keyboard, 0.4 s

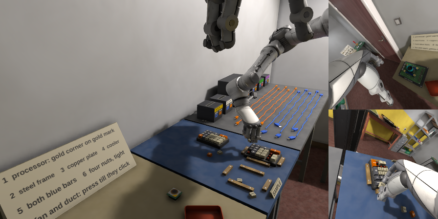R 346 495 873, 0 100 1, 24 1 -97, 3, tips 17 37 123, 18 65 124, 7 47 73, -10 45 65. L 114 21 292, 0 100 0, 95 0 32, 104, tips 9 10 133, 25 -112 135, 6 -113 135, -11 -113 131. Base. Camera 542, -2 36 93, 100 4 0

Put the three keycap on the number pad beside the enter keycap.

R> d49 f3 s57 q17 x2
